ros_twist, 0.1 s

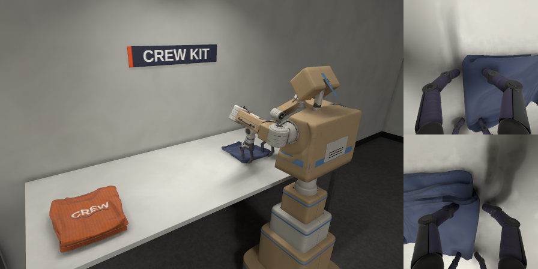R 419 -120 825, 17 5 -98, -98 3 -17, 44, tips 0 -31 146, 0 30 146. L 426 70 826, 17 -5 -98, 99 -1 17, 42, tips 0 30 146, 0 -29 146. Base. Camera -679 1197 1633, 77 -52 -37, -56 -83 1

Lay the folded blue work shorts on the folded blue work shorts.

right_twist: {linear: {x: 0.000, y: 0.000, z: 0.000}, angular: {x: 0.00, y: 0.00, z: 0.00}}
right_gripper: {position: 0.044}
right_thumb: {thumb_x: 0.000, thumb_y: 0.000, thumb_z: 0.000}
right_index: {index_x: 0.000, index_y: 0.000, index_z: 0.000}
left_twist: {linear: {x: 0.000, y: 0.000, z: 0.000}, angular: {x: 0.00, y: 0.00, z: 0.00}}
left_gripper: {position: 0.042}
left_thumb: {thumb_x: 0.000, thumb_y: 0.000, thumb_z: 0.000}
left_index: {index_x: 0.000, index_y: 0.000, index_z: 0.000}
cmd_vel: {linear: {x: 0.000, y: 0.000}, angular: {z: 0.00}}
